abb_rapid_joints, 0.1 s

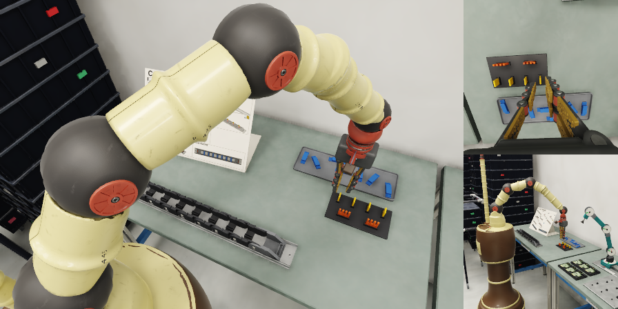R joints 30 35 30 71 0 44 -29, 610 -335 88, -1 1 -100, 2 100 1, 22. Torso joints 313. Base. Camera 37 -313 824, 56 35 -75, 45 -89 -8
MoveAbsJ [30.2,34.7,29.7,71.3,0.5,44.5,-29.2], vmax, fine, tool0;
g_MoveTo 22.4;
Set_torso [312.9];
Set_base [0.0,0.0,0.0];

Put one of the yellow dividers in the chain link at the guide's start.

MoveAbsJ [30.2,36.0,30.0,70.5,0.5,43.2,-29.7], vmax, fine, tool0;
